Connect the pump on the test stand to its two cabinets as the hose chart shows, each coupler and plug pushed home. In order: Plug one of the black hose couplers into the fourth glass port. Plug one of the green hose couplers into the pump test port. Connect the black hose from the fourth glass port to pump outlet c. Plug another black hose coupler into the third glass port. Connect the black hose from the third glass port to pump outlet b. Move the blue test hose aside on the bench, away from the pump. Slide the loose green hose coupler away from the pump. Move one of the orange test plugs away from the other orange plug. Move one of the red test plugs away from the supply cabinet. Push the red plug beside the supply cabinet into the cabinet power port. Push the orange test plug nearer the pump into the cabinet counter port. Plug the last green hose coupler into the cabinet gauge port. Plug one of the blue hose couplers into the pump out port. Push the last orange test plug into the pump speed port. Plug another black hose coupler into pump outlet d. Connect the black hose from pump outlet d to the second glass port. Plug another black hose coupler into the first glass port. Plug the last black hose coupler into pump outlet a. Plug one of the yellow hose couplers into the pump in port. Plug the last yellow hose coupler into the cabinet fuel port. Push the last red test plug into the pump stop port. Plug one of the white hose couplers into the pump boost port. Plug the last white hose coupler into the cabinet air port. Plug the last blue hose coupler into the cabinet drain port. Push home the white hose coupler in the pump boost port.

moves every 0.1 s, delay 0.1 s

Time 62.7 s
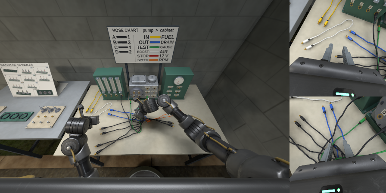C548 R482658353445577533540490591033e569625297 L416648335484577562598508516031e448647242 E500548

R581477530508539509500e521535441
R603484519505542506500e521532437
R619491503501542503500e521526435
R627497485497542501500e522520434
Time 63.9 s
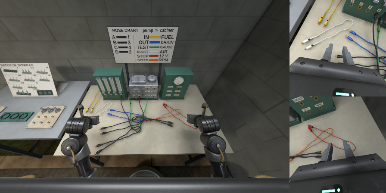C548 R584648336516576563599493484033e586646235 L416648335484577562598508516031e447647242 E500548

Re506499499
Re503499501
Re502499501
Re500500500
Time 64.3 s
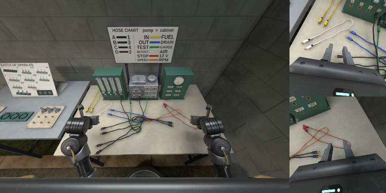C548 R588647333518576562598492481033e589645233 L416648335484577562598508516031e448647242 E500548

Re500500500
Re500500500
L501500501
L506499507501502500500
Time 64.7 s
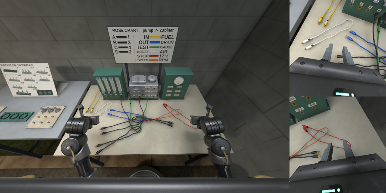C548 R588647333519576562598492481033e589645233 L416648335484577562598508516031e447647242 E500548

L517497518503506499500
L532494531506510498500
L550491544509515497500
L568487553511520496500
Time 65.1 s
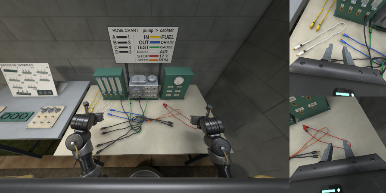C548 R588647333519576562598492481033e589645234 L425646344491573567600506507031e448647245 E500548

L587482557513525495500e507494533
L607476555515529494500e504492537
L626473546515534493500e505490541
L640472531514539492500e511486544
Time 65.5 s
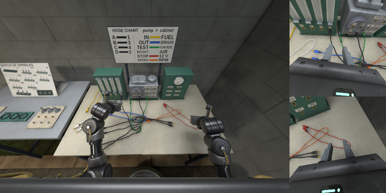C548 R588648333519576562598492481033e589645233 L461638365521560577596501473031e448645257 E500548

L647475513512542493500e511482547
L646481496510543496500e511478549
L636491480507542499500e511475549
L623502466505542503500e511471549
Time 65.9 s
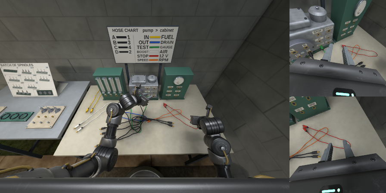C548 R587648333519576562598492481033e589645233 L518630369564547561567503426031e452639275 E500548

L603514456503540506500e511468547
L582526451501537509500e511466544
L559536451499534511500e510465541
L536543456498530514500e509464537
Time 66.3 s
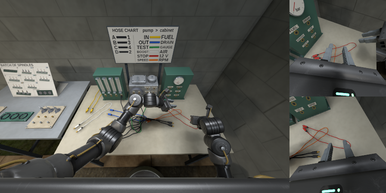C548 R587647333519576562598492481033e589645233 L557637352582552523521510403031e457627293 E500548

L515546466497525515500e509464533
L497545477496519516500e508466528
L485542487496515516500e507468524
L478536495497511515500e506472520
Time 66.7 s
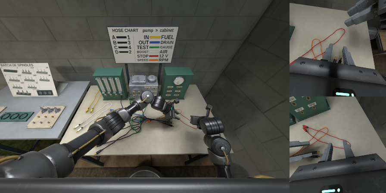C548 R587648333519576562598492481033e589645233 L562655339572569496488507401031e461613306 E500548

L475528501498508513500e504475517
L476521504498505511500e504480513
L479515505499503509500e504484510
L487509504499502506500
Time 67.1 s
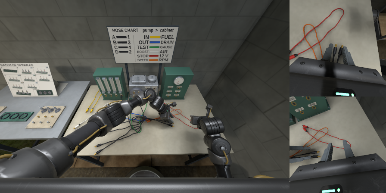C548 R587647333519576562598492481033e589645233 L553666340559580487477501403031e463603313 E500548

L494503502
L498501500
hold
hold
L500500500500500500497
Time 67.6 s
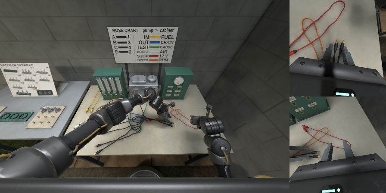C548 R587648333519576562598492481033e589645233 L550667341556582486476500403031e464601314 E500548

L501504501
L503509501
L504515502500499500493
L505519502500499500492
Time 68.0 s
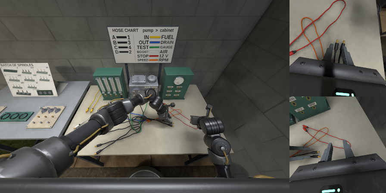C548 R587648333519576562598492481033e589645233 L551670341556582486476500403022e465600314 E500548

L504520501
L502517501
L500512500
L499509500501499500500
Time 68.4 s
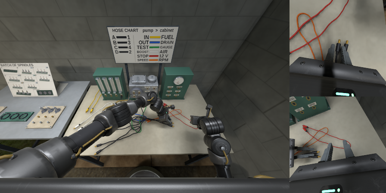C548 R587648333519576562598492481033e589645233 L552677342556582486477500403020e471600312 E500548

L501504500
hold
hold
hold
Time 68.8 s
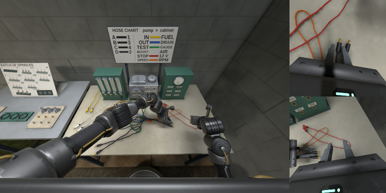C548 R588647333519576562598492481033e589645233 L552679342556582487477500403020e472600311 E500548

L500499500500500500480
hold
hold
hold
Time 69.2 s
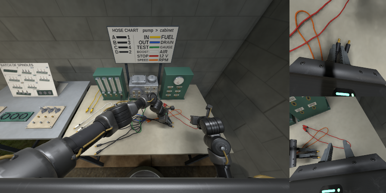C548 R587648333519576562598492481033e589645233 L552678342556582487477500403013e472600311 E500548

hold
hold
L499495500
L498490500
L496483501
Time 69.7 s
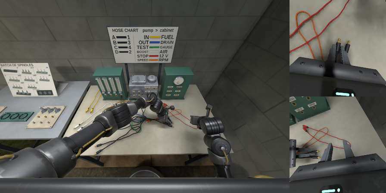C548 R587648333518576562598492481033e588645233 L552677342556582487477500403013e471600311 E500548

L494479501
L495480501
L496484501
L495488501499498500500
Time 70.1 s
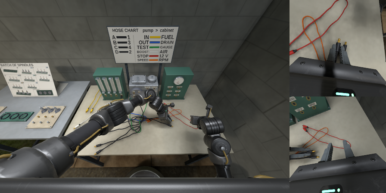C548 R588647333519576562598492481033e589645233 L551670342556582487477500403013e465601314 E500548

L492488503500496500500
L485483507500492500500
L477476510500488500500
L469471513500484500500
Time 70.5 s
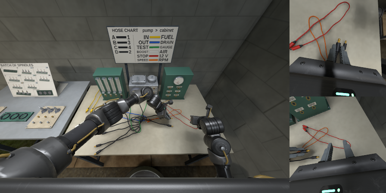C548 R587648333518576562598492481033e588645233 L546664344557582492485500401013e459602315 E500548

L464470513500481500500
L459475513500480500500
L456482513500480500500e455505499
L452490513499481500500e452502499
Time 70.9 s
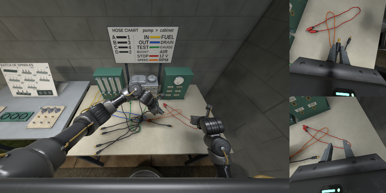C548 R587648333518576562598492481033e588645233 L531653350557582507512501401013e442607315 E500548

L449496511499481500500e453504494
L447500510499480500500e455508489
L447501510500480500500
L447501511500481500500
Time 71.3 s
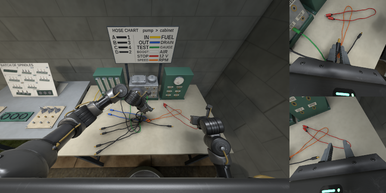C548 R588648333518576562598492481033e589645233 L511651354553582522538500408013e424609313 E500548

L446500511500481500500
L446500510500480500500
L445500510500480500500
L446500510500480500500
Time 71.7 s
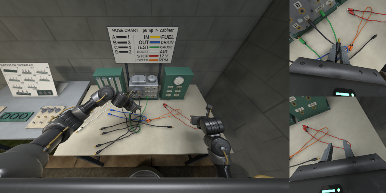C548 R587648333518576562598492481033e589645233 L489651359545582535562500421013e407611307 E500548

L445500510500480501500
L446500510500480501500
L446501510500481501500
L445500510500481500500
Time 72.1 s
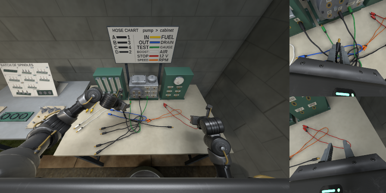C548 R587648333518576562598492481033e589645233 L467651363534582546581500442013e395610301 E500548

L447501510500481500500
L452504513501480501500
L459508518501480501500
L471515526500480500500
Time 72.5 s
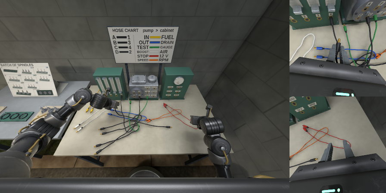C548 R588647333519576562598492481033e589645234 L447652368520582554594500466013e385609295 E500548

L482520532500481500500e516511503
L490524534500482501500
L495522531500485501500
L498516523501489501500
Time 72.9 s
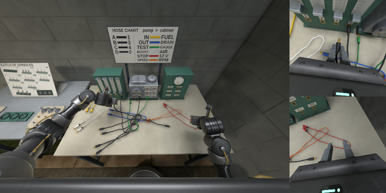C548 R587648333519576562598492481033e589645233 L440660381505582557600500491013e389612296 E500548

L499509515501493500500
L500504507
L501501503
hold
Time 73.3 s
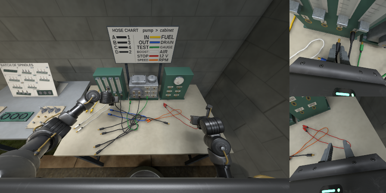C548 R587647333519576562598492481033e589645233 L439664386500582557600500500013e394613298 E500548

hold
L500500500
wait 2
L499500503
L498500506
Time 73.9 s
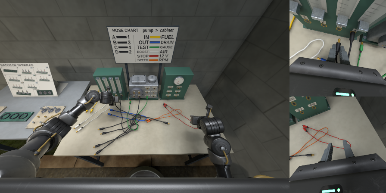C548 R587647333519576562598492481033e589645233 L439664386500582557600500500013e394613298 E500548

L497500510
L496500513
L495500514501500500500
L496500513
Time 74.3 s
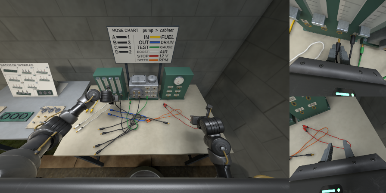C548 R587647333519576562598492481033e589645233 L438664390500582557600500500013e395612300 E500548

L498500511
L499499509
L500499508
L500499507
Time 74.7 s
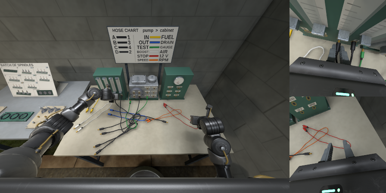C548 R587647333519576562598492481033e589645234 L437664394500582558600500500013e397611302 E500548

L499499508
hold
hold
L499499504
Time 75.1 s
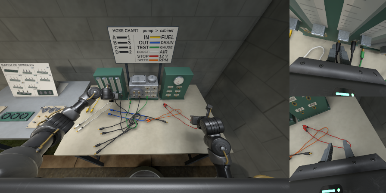C548 R587647334519576562598492481033e589645234 L437664395500582557600500499013e398610304 E500548

L500499500
L500499495
L502499489
L503499483
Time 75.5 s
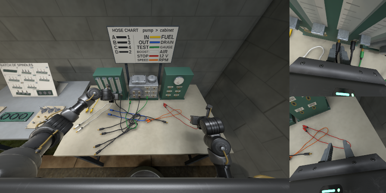C548 R588648333519577562598492481033e589645233 L438664393500582558600500500013e397611301 E500548

L504499483
L503500487
L503500491
Le498499500
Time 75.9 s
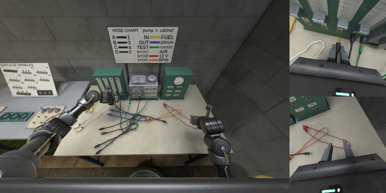C548 R587647333519576562598492481033e589645234 L439664387500581558600500500013e394613298 E500548

hold
hold
L500501499
hold
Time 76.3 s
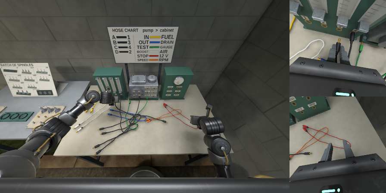C548 R587647333519576562598492481033e589645233 L439664386500581558600500500013e394613298 E500548

L500500499
hold
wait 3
L499500503
L497500506
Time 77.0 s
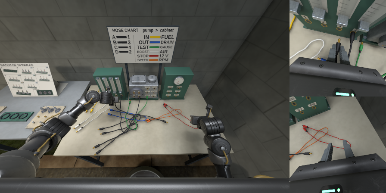C548 R587647333519576562598492481033e589645233 L439664386500581558600500500013e394613298 E500548

L496500511
L496500513
L496500514
L496499513
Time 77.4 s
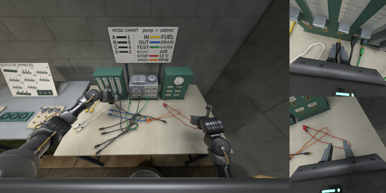C548 R587647333519576562598492481033e589645233 L438664391500582558600500500013e395612300 E500548

L498499511
L499499509
L500499507
L500499507
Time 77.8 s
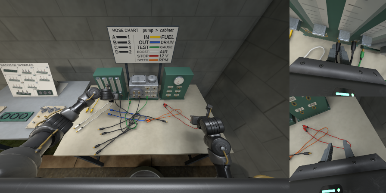C548 R587647333519576562598492481033e589645234 L437664394500582557600500500013e397610303 E500548

hold
L499499507
hold
hold
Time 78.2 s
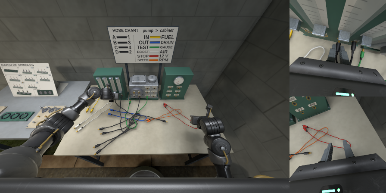C548 R587647334519576562598492481033e589645234 L437664395500582557600500500013e397610304 E500548

L499499504
L500499500
L500499495
L501499488
L502500483
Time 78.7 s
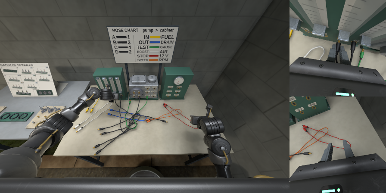C548 R588647333519577562598492481033e589645233 L437664393500582558600500500013e396611301 E500548

L504500483
L504500487
L503500492
L502500495
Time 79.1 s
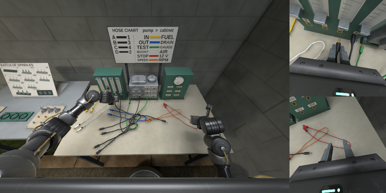C548 R588647333519576562598492481033e589645234 L438664388500581558600500500013e394613298 E500548

hold
hold
hold
L500500500
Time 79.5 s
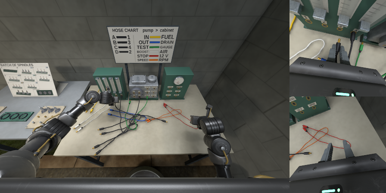C548 R587647333519576562598492481033e589645233 L439664386500581558600500500013e394614297 E500548

hold
hold
hold
hold
hold
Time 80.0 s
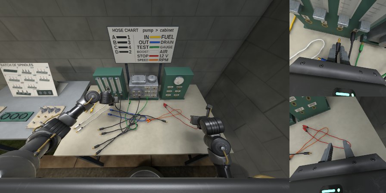C548 R587647333519576562598492481033e589645233 L439664386500581558600500500013e394614297 E500548

L499500503
L498500507
L498500511
L498501513
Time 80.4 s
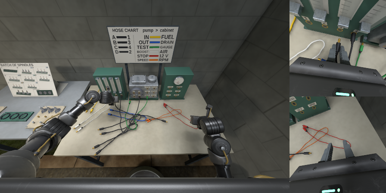C548 R588647333519576562598492481033e589645234 L438664387500581558600500500013e394613298 E500548

L497501513501500500500
L497500513
L499500511e503493508
L500500509
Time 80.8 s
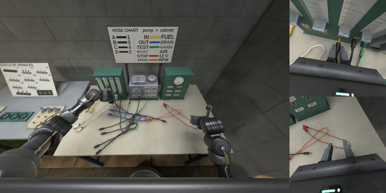C548 R587647333519576562598492481033e589645233 L437664393500581559600500500013e396612300 E500548

L500500507
L499499507
L499499507
hold
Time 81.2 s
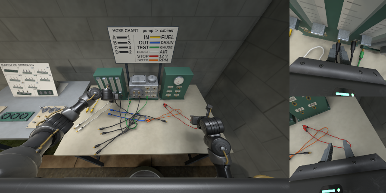C548 R587647334519576562598492481033e589645234 L438665395500582558600500500013e397610304 E500548

hold
hold
L499499504
L499499500
L500499495
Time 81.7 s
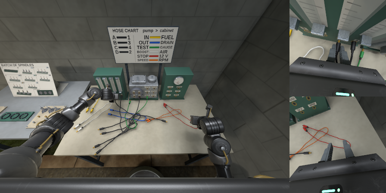C548 R587647333519576562598492481033e589645234 L437665395500582558600500500013e397610303 E500548

L501499488
L503500483
L504499483
L503499487
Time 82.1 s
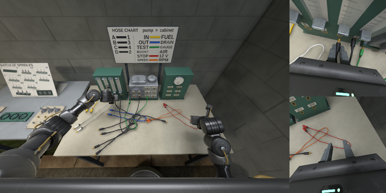C548 R587648333519576562598492481033e589645233 L438664390500581559600500500013e394612299 E500548

L502500492
L502501495
hold
hold
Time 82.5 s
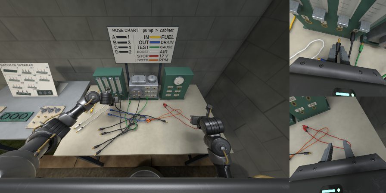C548 R587648333519576562598492481033e589645233 L439664386500581559600500500013e394613297 E500548

hold
hold
hold
L499500503
